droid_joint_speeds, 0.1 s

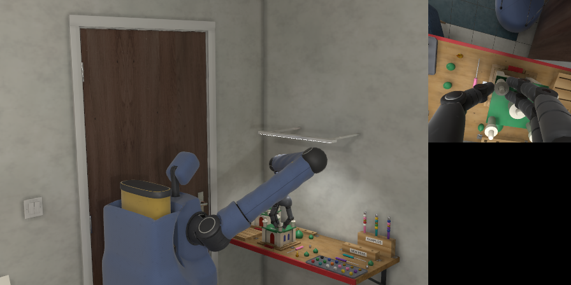R joints 132 33 -120 112 -69 32 69, 692 -146 140, -2 5 -100, -12 99 5, 21, tips 0 -21 177, 15 22 178, -15 22 178. Torso joints 462. Base. Camera -1581 -1869 1049, 71 69 -16, 70 -72 -1

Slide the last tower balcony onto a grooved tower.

[0.09, 0.01, 0.04, -0.04, -0.09, 0.11, -0.06, 0.78, 0.000, -0.064, -0.001, 0.000, 0.049, 0.000, 0.000, 0.052, 0.000, 0.000, 0.000, 0.000, 0.00]
